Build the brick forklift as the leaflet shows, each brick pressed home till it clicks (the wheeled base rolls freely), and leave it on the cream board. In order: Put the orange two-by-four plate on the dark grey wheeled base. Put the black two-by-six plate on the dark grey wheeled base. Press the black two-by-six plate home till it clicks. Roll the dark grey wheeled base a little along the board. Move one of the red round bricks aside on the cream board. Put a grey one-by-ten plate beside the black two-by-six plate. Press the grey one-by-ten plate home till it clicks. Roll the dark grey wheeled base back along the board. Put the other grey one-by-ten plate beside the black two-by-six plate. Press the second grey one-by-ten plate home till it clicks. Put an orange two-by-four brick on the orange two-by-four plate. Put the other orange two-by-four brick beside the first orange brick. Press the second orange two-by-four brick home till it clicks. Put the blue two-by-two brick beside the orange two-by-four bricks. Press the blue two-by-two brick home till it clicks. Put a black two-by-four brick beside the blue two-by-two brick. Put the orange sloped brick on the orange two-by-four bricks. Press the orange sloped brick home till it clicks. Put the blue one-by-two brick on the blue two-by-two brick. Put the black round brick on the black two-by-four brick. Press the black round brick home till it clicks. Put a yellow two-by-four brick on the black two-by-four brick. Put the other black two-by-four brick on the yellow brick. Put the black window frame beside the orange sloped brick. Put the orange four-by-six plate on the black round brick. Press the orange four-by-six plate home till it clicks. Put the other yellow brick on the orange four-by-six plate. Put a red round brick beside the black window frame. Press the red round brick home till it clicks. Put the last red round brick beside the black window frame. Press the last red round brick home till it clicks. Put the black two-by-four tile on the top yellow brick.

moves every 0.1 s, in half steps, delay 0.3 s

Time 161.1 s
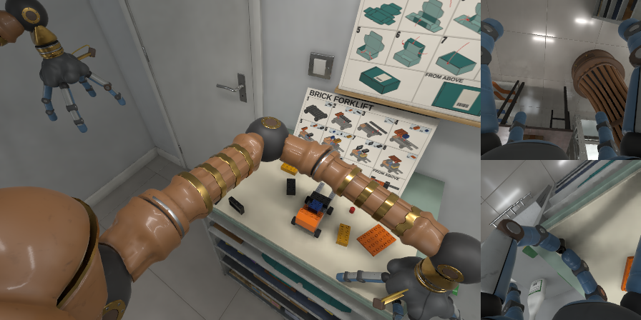C546 R584683290500600500544500590011t500485663i636500666m500515663r368500669e508599358 L364606421500600500596500528196t500610679i610500679m500390679r390500679e298555341

R498452501i497500502m500495497r497500498
R493432510500498500500
R479424536500492500500
R464426567500484500500e440470543
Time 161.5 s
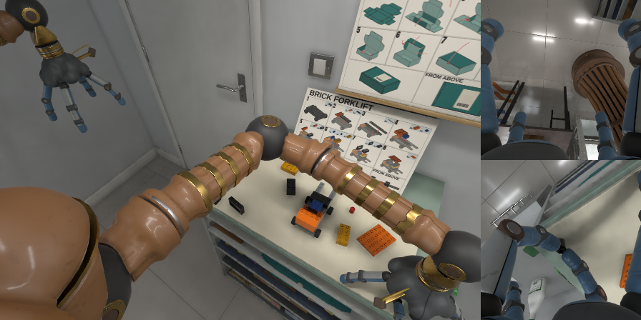C546 R584680291500600500544500590011t500485663i628500671m500516663r367500668e507596359 L364606421500600500596500528196t500610679i610500679m500390679r390500679e298555341

R453442590499480502500
R444462605499478502500
R443478610502476501500
R441490610502474501500
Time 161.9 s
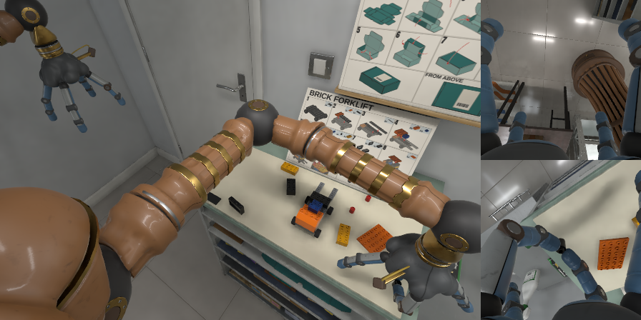C546 R579664302501600500536500593011t500485663i626500672m500516663r365500667e495588368 L363605421500600500596500528196t500610679i610500679m500390679r390500679e298555341

R441496610499474502500
R441498610499476502500e400506529
R443498608501476502500e406508522
R447498603502478501500
